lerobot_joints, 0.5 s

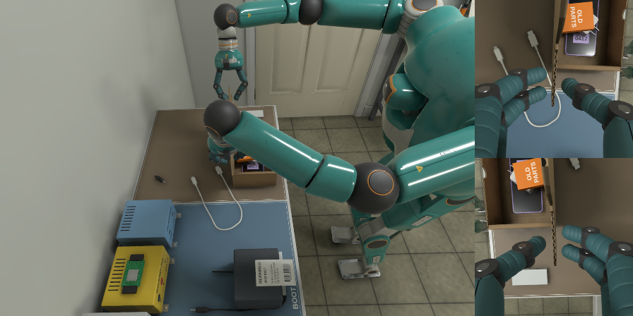R joints 94 45 -57 58 -80 88 -148, 622 -130 179, -1 37 -93, 100 1 -1, 16, tips 0 -17 145, 12 17 146, -12 16 146. L joints 89 43 -46 60 -89 92 -146, 620 132 176, 0 -38 -93, -100 -1 1, 15, tips 0 17 145, 12 -16 146, -12 -15 146. Torso joints 453. Base. Camera 573 642 763, 4 -65 -76, -100 0 -5
{"right_j1.pos": 94.4, "right_j2.pos": 44.8, "right_j3.pos": -57.4, "right_j4.pos": 57.8, "right_j5.pos": -80.3, "right_j6.pos": 88.0, "right_j7.pos": -147.6, "right_grip.pos": 13, "right_thumb_x.pos": 0.0, "right_thumb_y.pos": -17.2, "right_thumb_z.pos": 144.6, "right_index_x.pos": 11.5, "right_index_y.pos": 16.6, "right_index_z.pos": 146.0, "right_middle_x.pos": -11.5, "right_middle_y.pos": 15.7, "right_middle_z.pos": 146.1, "left_j1.pos": 89.1, "left_j2.pos": 42.6, "left_j3.pos": -45.8, "left_j4.pos": 59.6, "left_j5.pos": -89.1, "left_j6.pos": 92.4, "left_j7.pos": -145.5, "left_grip.pos": 12, "left_thumb_x.pos": 0.0, "left_thumb_y.pos": 16.6, "left_thumb_z.pos": 144.6, "left_index_x.pos": 11.5, "left_index_y.pos": -15.6, "left_index_z.pos": 145.8, "left_middle_x.pos": -11.5, "left_middle_y.pos": -15.2, "left_middle_z.pos": 145.9, "t1.pos": 452.8, "forward.pos": 0.0, "left.pos": 0.0, "turn_left.pos": 0.0}

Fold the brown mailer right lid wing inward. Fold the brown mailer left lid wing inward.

{"right_j1.pos": 91.3, "right_j2.pos": 49.6, "right_j3.pos": -57.8, "right_j4.pos": 71.1, "right_j5.pos": -83.7, "right_j6.pos": 80.9, "right_j7.pos": -126.0, "right_grip.pos": 1, "right_thumb_x.pos": 0.0, "right_thumb_y.pos": -10.5, "right_thumb_z.pos": 145.0, "right_index_x.pos": 11.5, "right_index_y.pos": 9.2, "right_index_z.pos": 146.5, "right_middle_x.pos": -11.5, "right_middle_y.pos": 9.1, "right_middle_z.pos": 146.6, "left_j1.pos": 85.2, "left_j2.pos": 46.3, "left_j3.pos": -45.8, "left_j4.pos": 71.8, "left_j5.pos": -92.6, "left_j6.pos": 87.0, "left_j7.pos": -124.1, "left_grip.pos": 1, "left_thumb_x.pos": 0.0, "left_thumb_y.pos": 10.3, "left_thumb_z.pos": 145.1, "left_index_x.pos": 11.5, "left_index_y.pos": -8.2, "left_index_z.pos": 146.6, "left_middle_x.pos": -11.5, "left_middle_y.pos": -7.8, "left_middle_z.pos": 146.5, "t1.pos": 453.0, "forward.pos": 0.1, "left.pos": 0.2, "turn_left.pos": 0.0}
